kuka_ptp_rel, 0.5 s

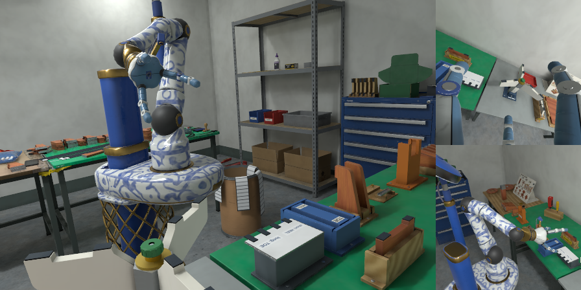R joints 81 -30 1 143 80 51 -10, 306 -269 417, 84 -38 -38, -43 -90 -4, 142, tips 0 -82 147, 71 41 147, -71 41 147. Torso joints 515. Base. Camera 787 -804 431, -53 82 -22, 85 53 -8

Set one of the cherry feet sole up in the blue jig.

PTP_REL {A1 -23.68, A2 8.73, A3 9.59, A4 -3.99, A5 7.88, A6 -27.59, A7 7.70}
SET_torso({t1 1.0})
